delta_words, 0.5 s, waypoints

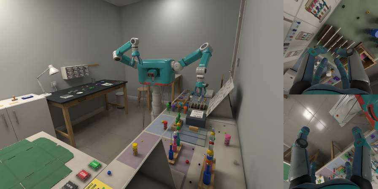R -62 99 1402, 0 100 0, 85 0 -53, 126, tips 0 -73 123, 72 0 123, 0 72 123, -72 0 123. L 502 378 1133, 3 100 -1, -57 0 -82, 28, tips 0 21 123, 21 0 123, 0 -21 123, -21 0 123. Base. Camera 496, -1 29 96, 100 5 0

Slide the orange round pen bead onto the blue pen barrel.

R right 1 tipaway 0 L right 71 down 75 away 101 ccw 22 tipleft 2 open 1t500499500i500500500m500500501r500500501 B500500500
